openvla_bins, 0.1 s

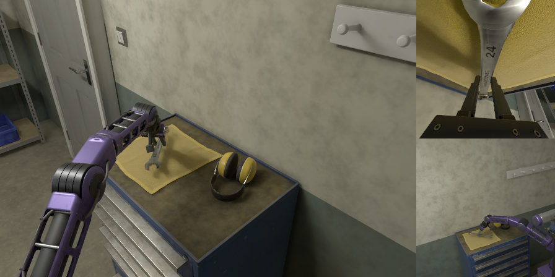R -185 17 1239, 5 38 92, -100 -2 7, 24. Camera 1698, -1 -84 -55

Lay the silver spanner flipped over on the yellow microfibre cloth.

128 130 130 128 128 128 0
